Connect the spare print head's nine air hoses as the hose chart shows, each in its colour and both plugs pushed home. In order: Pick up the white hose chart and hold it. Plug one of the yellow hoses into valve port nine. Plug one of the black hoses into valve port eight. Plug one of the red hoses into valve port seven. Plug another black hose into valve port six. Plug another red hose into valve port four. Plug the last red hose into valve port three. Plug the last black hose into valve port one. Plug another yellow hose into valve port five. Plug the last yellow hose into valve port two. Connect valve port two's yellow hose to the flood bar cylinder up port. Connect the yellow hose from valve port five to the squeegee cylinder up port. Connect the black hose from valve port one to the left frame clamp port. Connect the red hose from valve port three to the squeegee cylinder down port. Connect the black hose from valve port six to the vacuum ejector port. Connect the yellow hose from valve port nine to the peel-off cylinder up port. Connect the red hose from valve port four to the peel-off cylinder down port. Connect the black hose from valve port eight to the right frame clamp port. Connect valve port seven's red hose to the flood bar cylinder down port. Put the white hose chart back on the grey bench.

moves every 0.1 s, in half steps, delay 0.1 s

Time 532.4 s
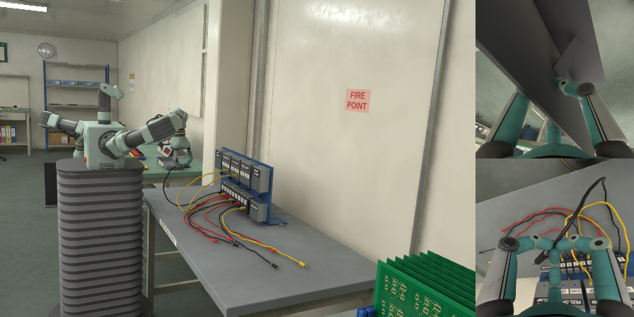C510 R439598707511599496534500594005t500488633i510507632m493504633e428546639 L245650888488597522544525414000t500507647i505494646m496494645e229563815

hold
hold
hold
hold
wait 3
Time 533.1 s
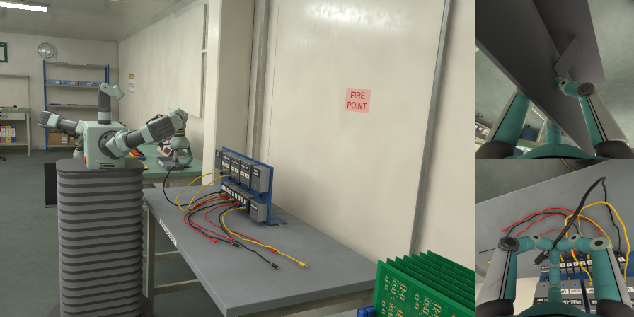C510 R439598707511599496534500594005t500488633i510507632m493504633e428546639 L245650888488597522544525414000t500507647i505494646m496494645e229563815

hold
hold
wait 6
R499512513500492500500
R496526533500484500500
